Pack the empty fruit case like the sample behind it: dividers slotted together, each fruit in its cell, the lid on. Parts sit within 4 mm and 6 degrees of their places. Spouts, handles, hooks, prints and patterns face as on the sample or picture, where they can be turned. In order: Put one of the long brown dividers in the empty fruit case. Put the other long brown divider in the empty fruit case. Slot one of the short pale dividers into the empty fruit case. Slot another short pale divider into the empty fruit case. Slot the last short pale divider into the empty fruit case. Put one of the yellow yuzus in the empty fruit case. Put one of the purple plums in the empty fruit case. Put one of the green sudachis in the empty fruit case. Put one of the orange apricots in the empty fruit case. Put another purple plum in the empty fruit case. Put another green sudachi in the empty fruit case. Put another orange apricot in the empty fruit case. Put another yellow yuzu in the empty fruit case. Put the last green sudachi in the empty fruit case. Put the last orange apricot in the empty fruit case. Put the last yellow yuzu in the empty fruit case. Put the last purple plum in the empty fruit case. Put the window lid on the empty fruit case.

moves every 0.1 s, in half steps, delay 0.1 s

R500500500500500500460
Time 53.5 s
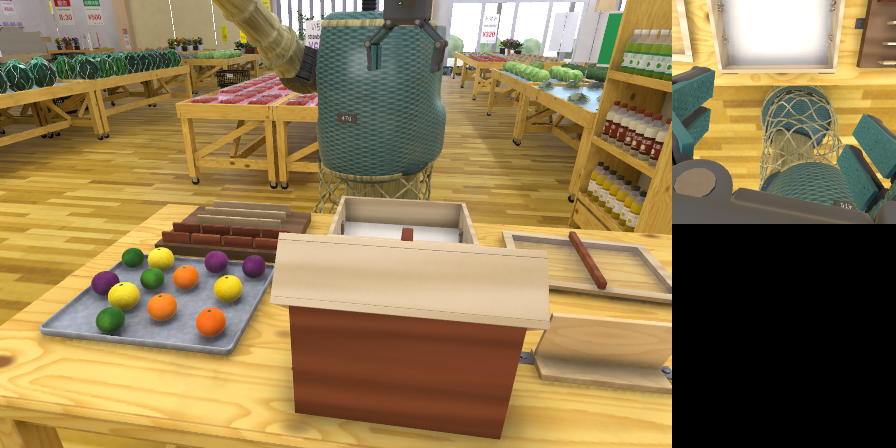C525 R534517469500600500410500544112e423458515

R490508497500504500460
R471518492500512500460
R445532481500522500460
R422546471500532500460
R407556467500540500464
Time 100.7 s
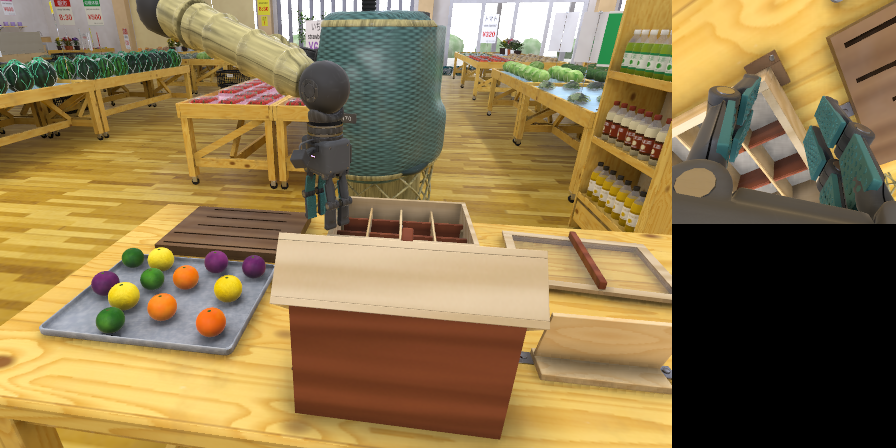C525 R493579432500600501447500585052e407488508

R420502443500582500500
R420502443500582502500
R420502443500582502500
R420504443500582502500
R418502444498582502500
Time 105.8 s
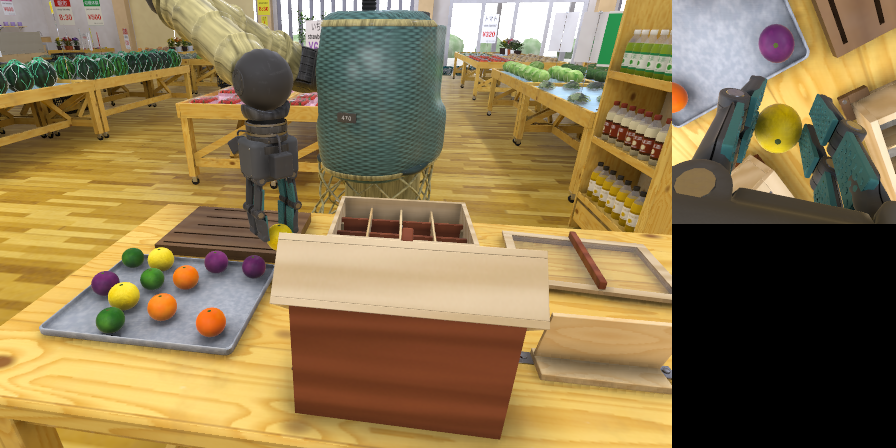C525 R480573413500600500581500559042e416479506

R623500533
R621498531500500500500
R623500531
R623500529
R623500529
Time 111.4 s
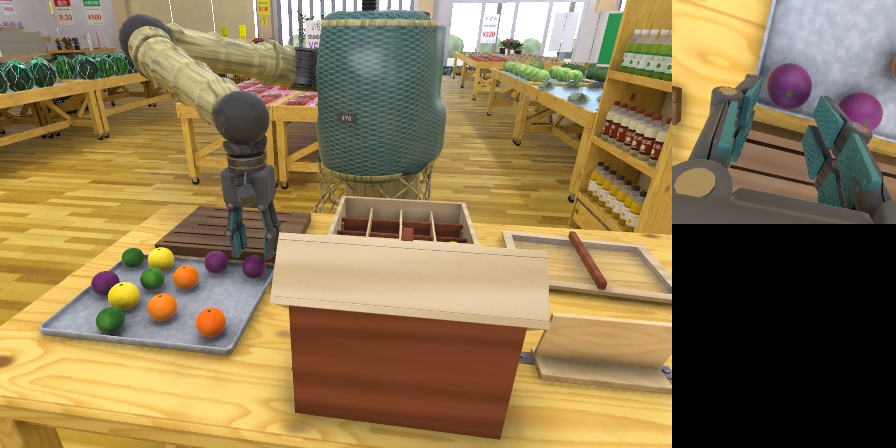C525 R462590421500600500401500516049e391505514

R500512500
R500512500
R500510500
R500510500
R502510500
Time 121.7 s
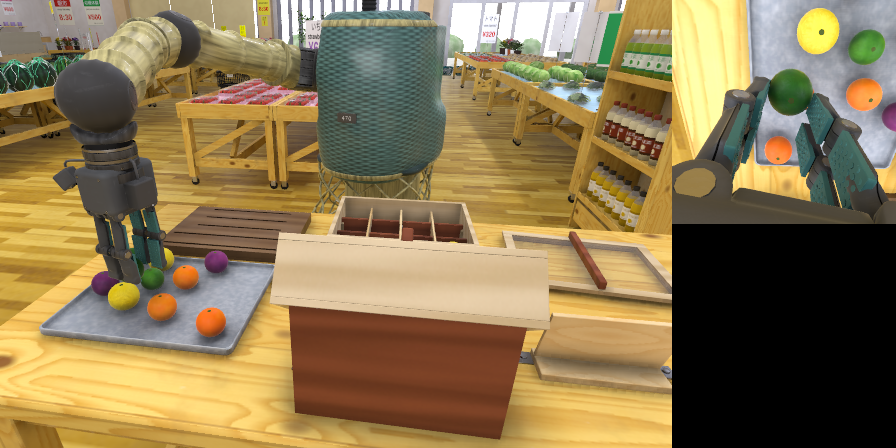C525 R433573385500600499530501595036e408500503

R611500567502438500500
R609500567502440500500
R611502567502440498500
R609500565502440498500
R611500563502440500500
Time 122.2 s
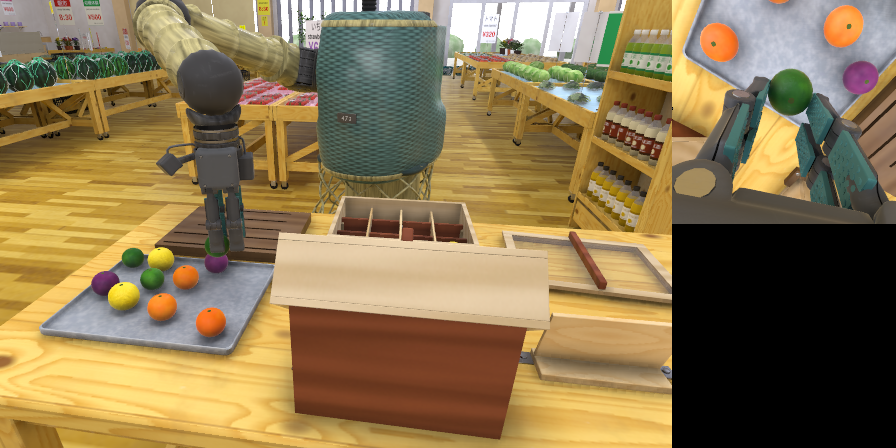C525 R462573404499600499474501597036e405493507

R613500563502440500500
R614500560502440500500
R614502560502440498500
R614502560502440498500
R614500558500440500500
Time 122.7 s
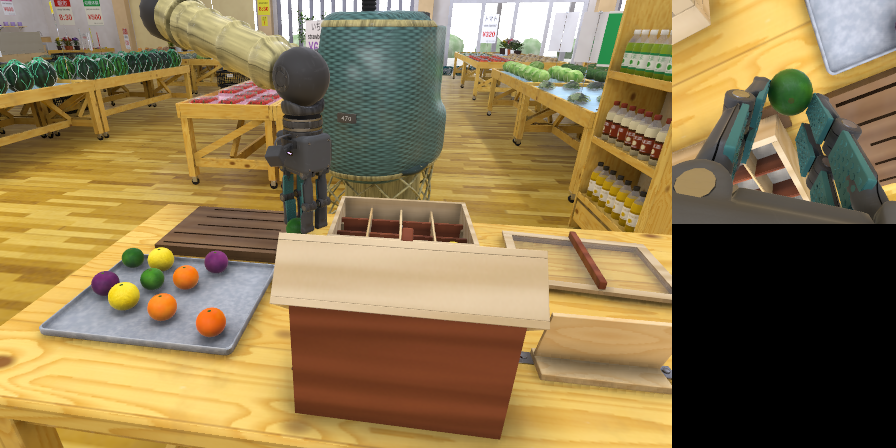C525 R490573419499600499430500571036e410491505

R614498556500440500500
R612504555502442500500
R594520545502450500500
R573538533500462500500
R541550519500478498500
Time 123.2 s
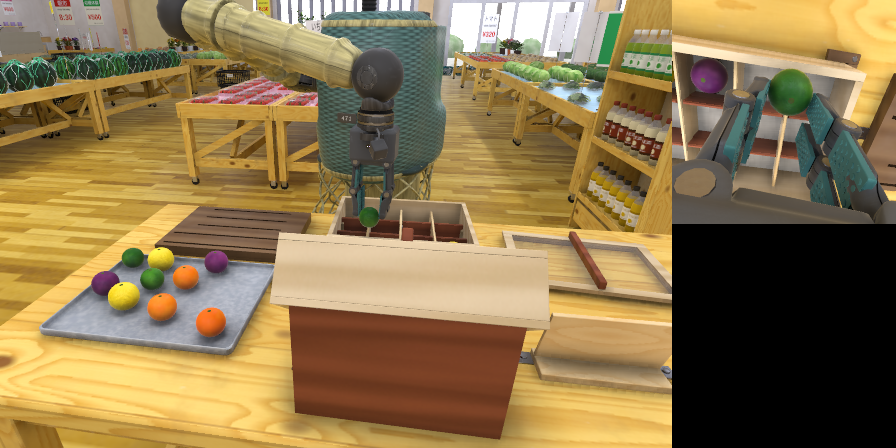C525 R519575434499600500403499525036e421492499

R515554508
R500546502
R498532500
R500516500
hold
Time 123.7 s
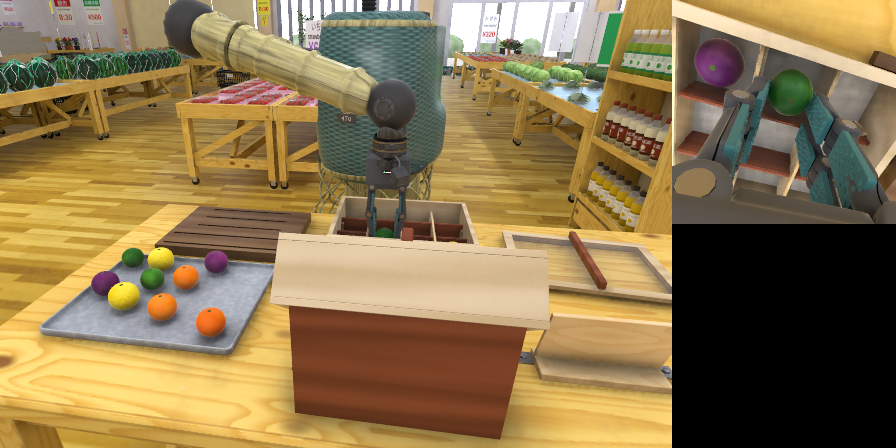C525 R524587437500600500401500515036e424499496

hold
hold
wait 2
R498500500500500500506
hold
hold
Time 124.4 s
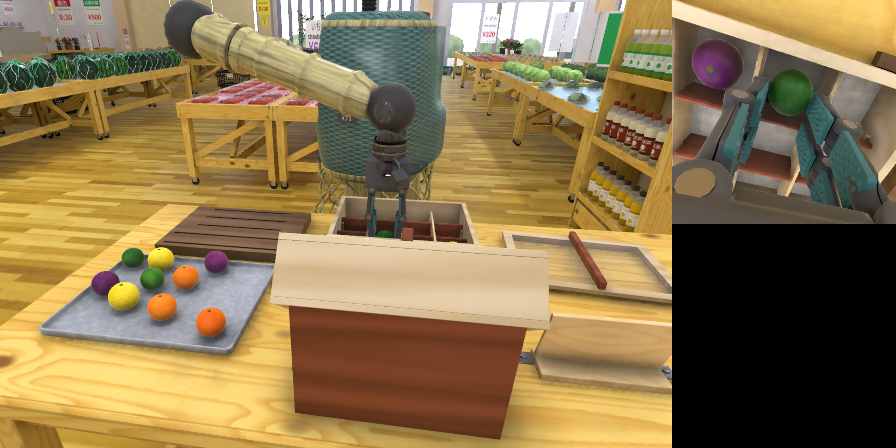C525 R524588437500600499401500515042e424499495

hold
R502496500
R500478500
R494460497500502500500
R464454482500510500500
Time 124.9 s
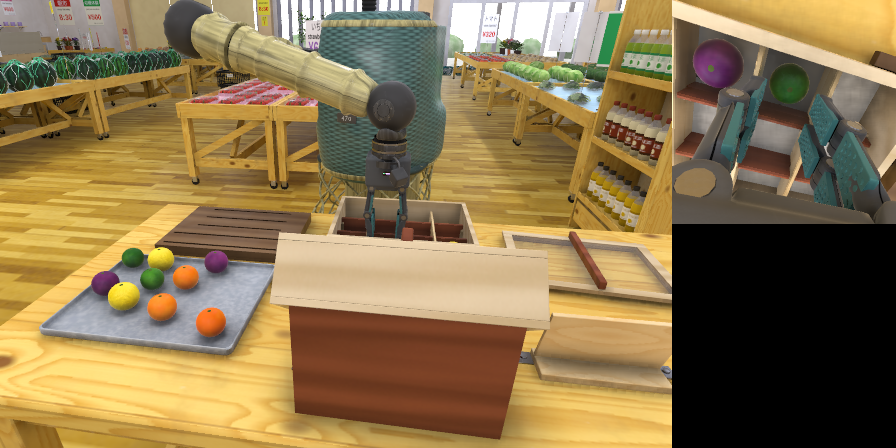C525 R524585436500600499401500516043e424497496

R431462466502520500507
R406478453502526500500
R393494447500528500500
R390500441500530500500
R394502439500530500500
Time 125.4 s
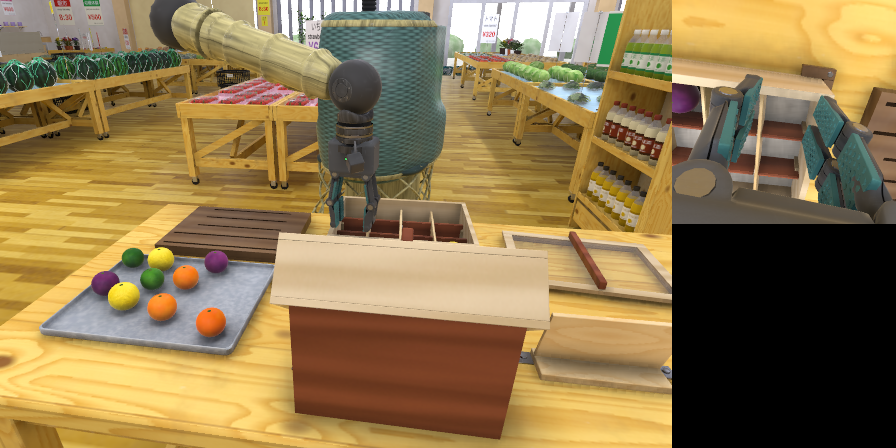C525 R505578427500600500406500533049e414495501

R399502432500532500500
R402502425498532502500
R406502421498532502500
R413504416500530500500
R420504407500530500500
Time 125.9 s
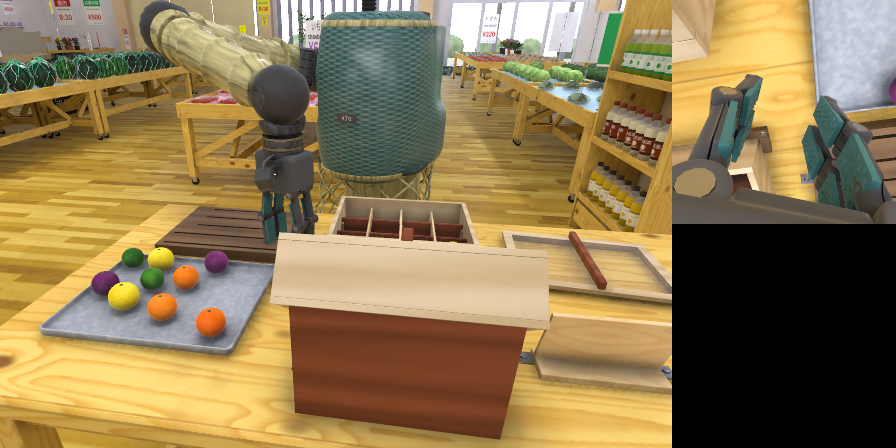C525 R477579407500600500420500560049e408499503

R427506402498530502500
R440514407498528502500
R449524418498524502500
R469534445498516502500
R486534471498508502500
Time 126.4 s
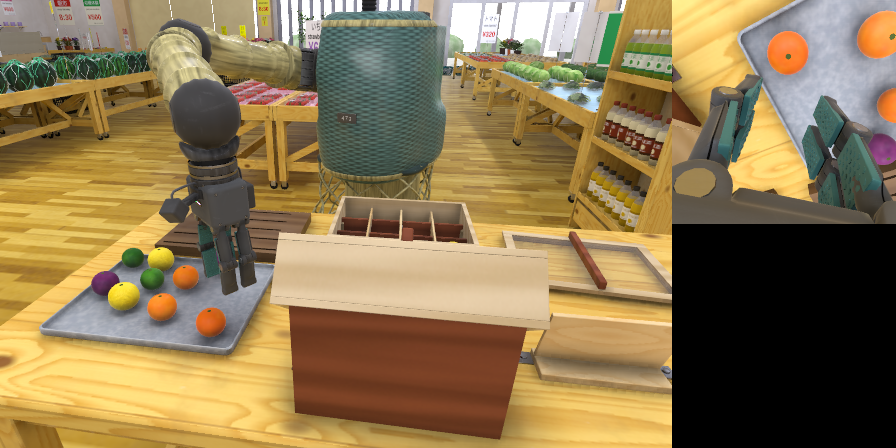C525 R457583381501600501440499580049e421511494

R499522490
hold
hold
R500498500498500500500
hold
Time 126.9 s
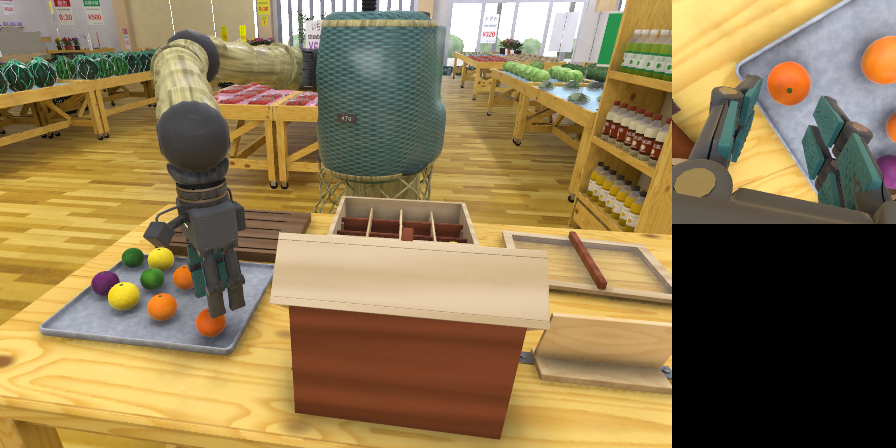C525 R456586379500600500441500581049e423513493

R502500500
R502504502
R502508502
R500510500
R500512500
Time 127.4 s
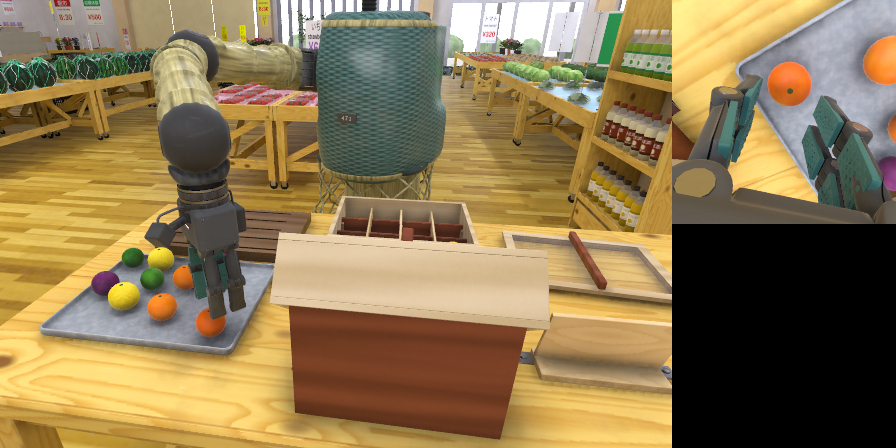C525 R456587379500600500441500581049e422514494

R500512500
R500510500
R502510500
R502510500
R500510500
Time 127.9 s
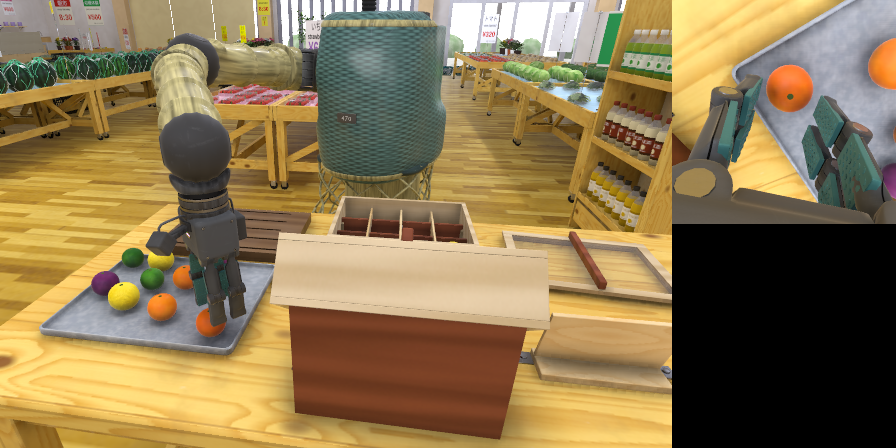C525 R456591379500600500441500581049e423516493

R500510500
R500510502
R500510502
R500506500
hold
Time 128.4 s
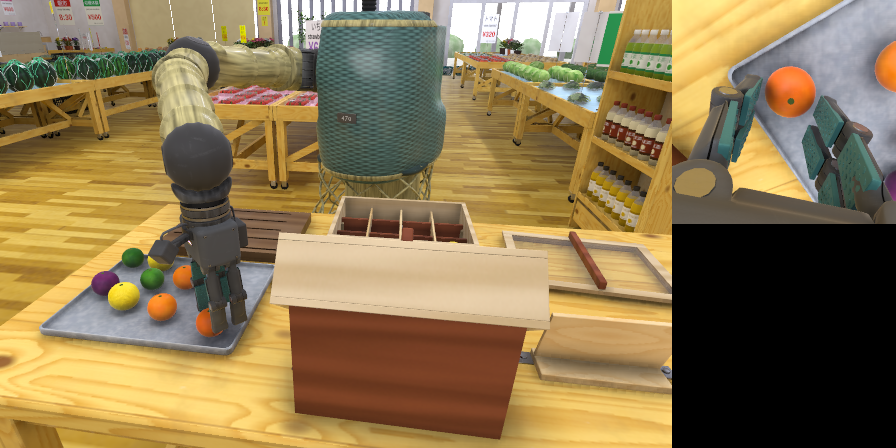C525 R456594379500600500441500581049e422517493

hold
R500498500500500500489
hold
hold
hold
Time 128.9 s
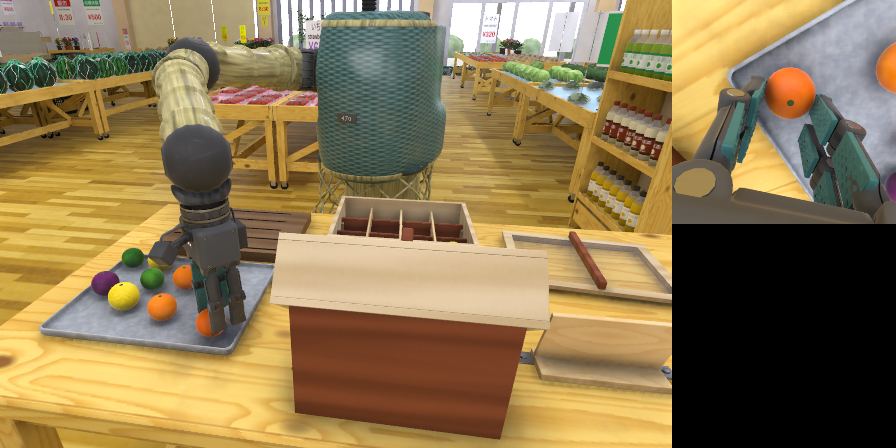C525 R456594379500600500441500581041e423517493

hold
hold
R502478500
R502454504
R508424513e491446511
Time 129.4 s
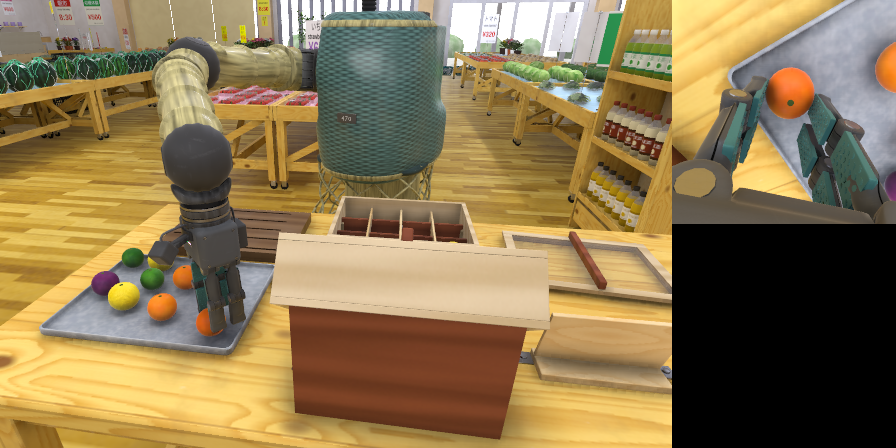C525 R456591379500600500441500581040e422514493

R518410530
R538422560
R557454588
R567480601
R575494604
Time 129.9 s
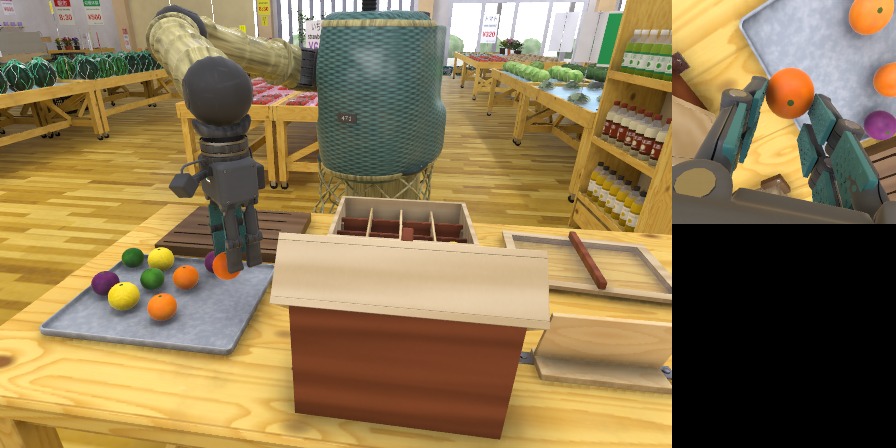C525 R466574394500600499441500581040e412498502

R585500600
R588500596502500500500
R592500589
R597500587
R601502582
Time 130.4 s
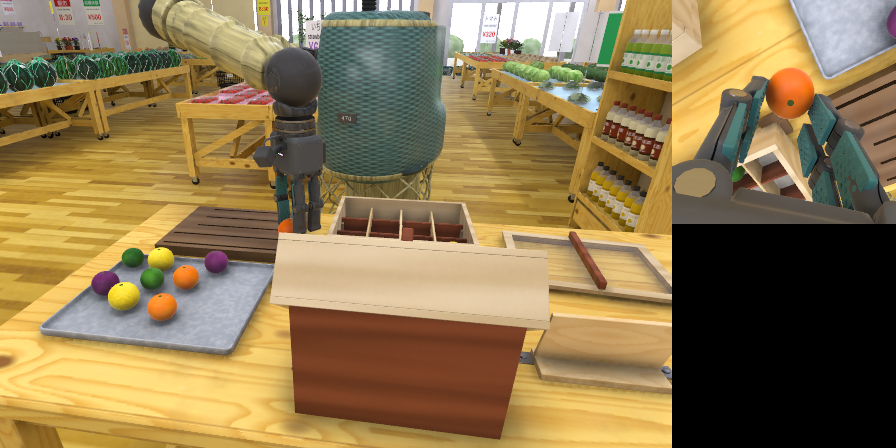C525 R486573418499600499441500581040e408490506

R600504576
R587520564
R568540548
R537554526
R513556508
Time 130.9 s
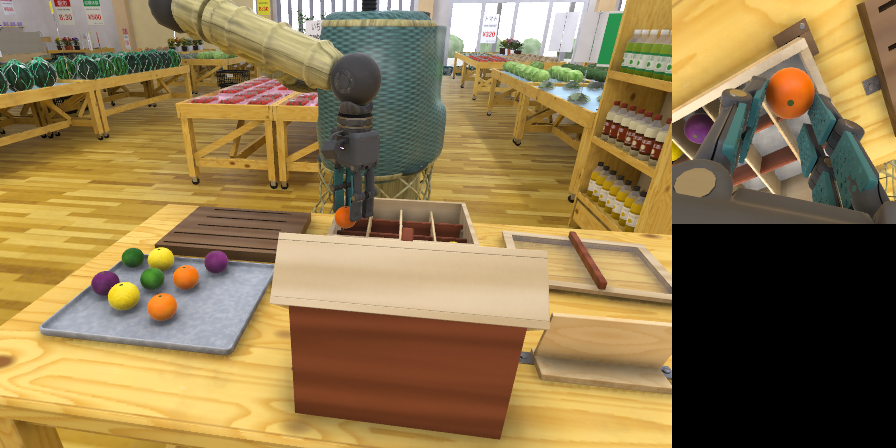C525 R510577437499600499441500581040e416487503

R498546500
R496532497
R498516498
R500504500
hold
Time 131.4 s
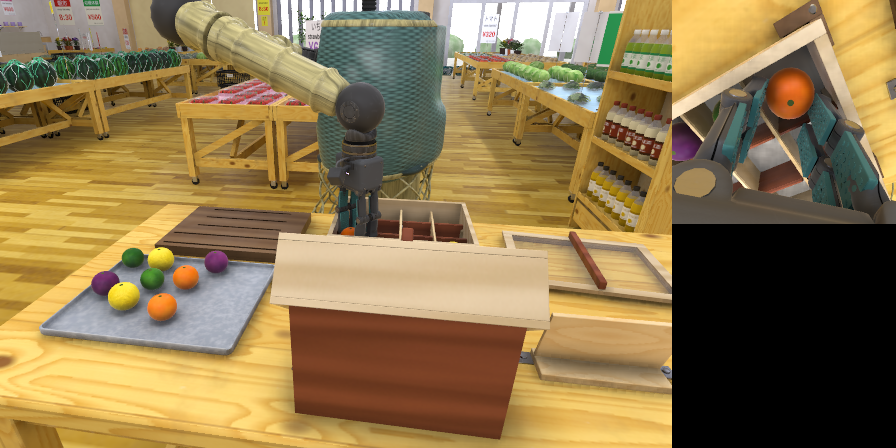C525 R511588437500600500441500581040e416492501

hold
R498500500
R498500500500500500504
hold
R500496500
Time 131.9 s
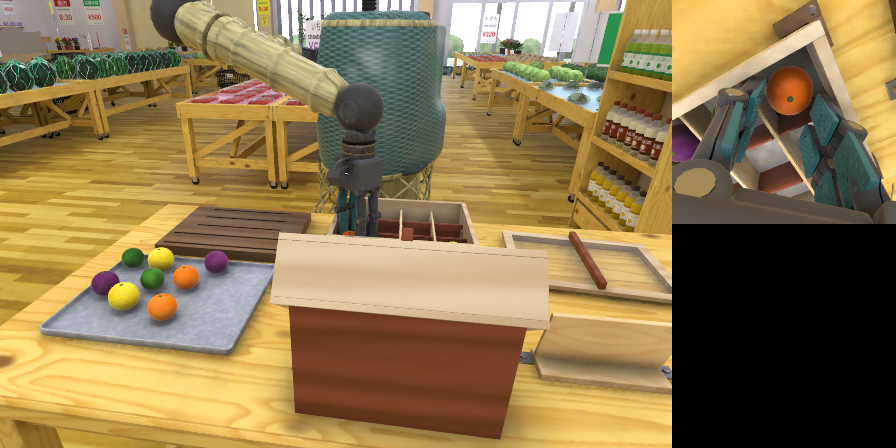C525 R510588437500600500441500581044e416492501

R504480501
R500464504500502500500
R471456497500514500500
R436460488500528500505
R403476482500538500500
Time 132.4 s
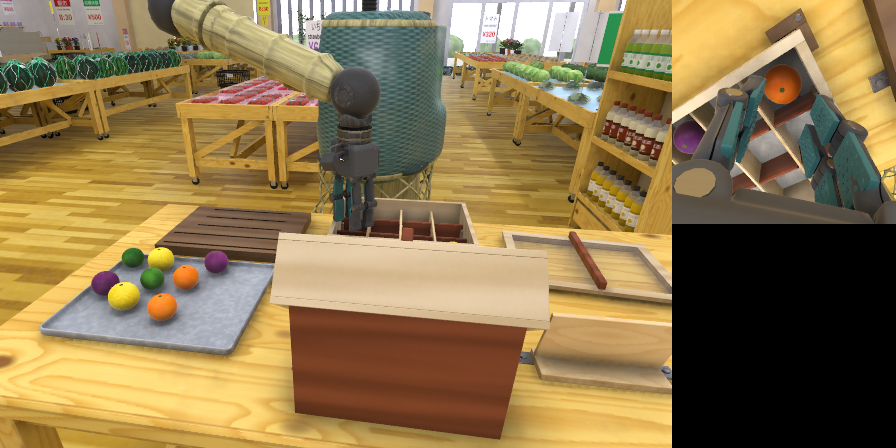C525 R504579436500600500450500587045e412487505

R389494480500546500500
R382504476500550500500
R382504476500548500500
R382502476500548500500
R382500478500550500500
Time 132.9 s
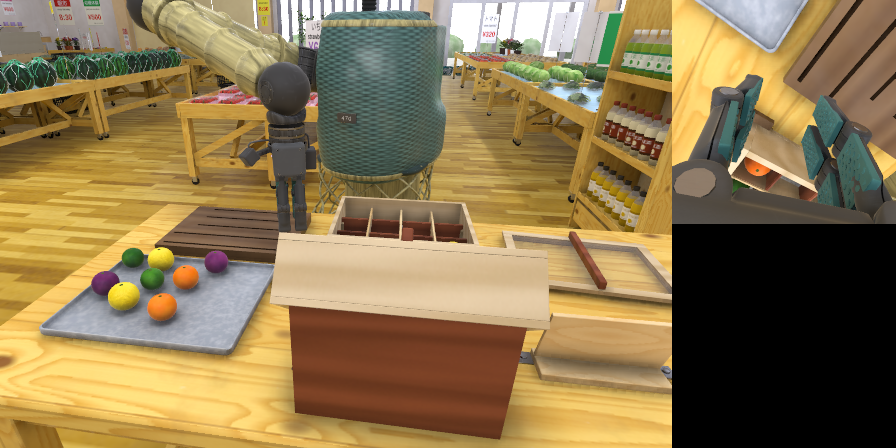C525 R475579430500600500489500599049e399487514

R382502478500550502500
R384504476500548502500
R397514479500542500500
R413522483500538500500e478508517
R442530489500526502500
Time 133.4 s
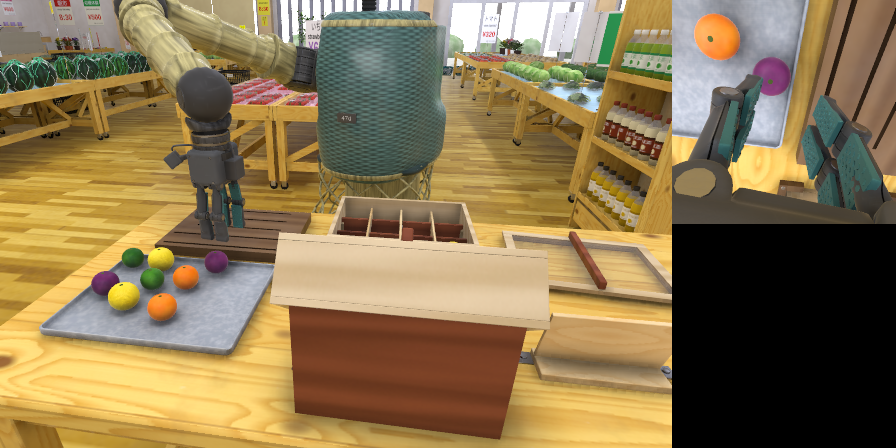C525 R445581424501600500532500595049e387488523

R473530493500512502500
R492520499
hold
hold
hold
